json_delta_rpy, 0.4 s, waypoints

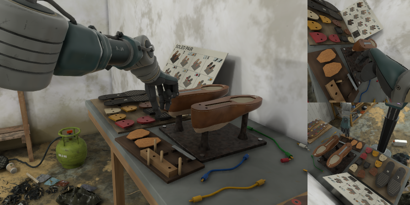R 423 -235 963, 19 -2 -98, 81 57 15, 28, tips 14 25 125, 23 68 125, 6 68 126, -9 40 66, -21 39 59. Base. Camera 50 -860 1226, 46 83 -32, 87 -49 0

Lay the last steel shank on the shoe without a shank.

{"arm": {"position": {"x": 12.1, "y": -72.9, "z": -91.4}, "rotation": {"roll": 6.5, "pitch": 2.6, "yaw": -28.2}, "grip": 0.28, "thumb": {"thumb_x": 0.1, "thumb_y": -0.1, "thumb_z": 0.0}, "index": {"index_x": 0.0, "index_y": 0.1, "index_z": 0.0}, "middle": {"middle_x": 0.0, "middle_y": 0.1, "middle_z": 0.0}, "ring": {"ring_x": -0.1, "ring_y": 0.2, "ring_z": 0.0}, "little": {"little_x": 0.2, "little_y": -0.1, "little_z": 0.0}}, "base": {"forward": 0.0, "left": -0.1, "turn_left": 0.0}}
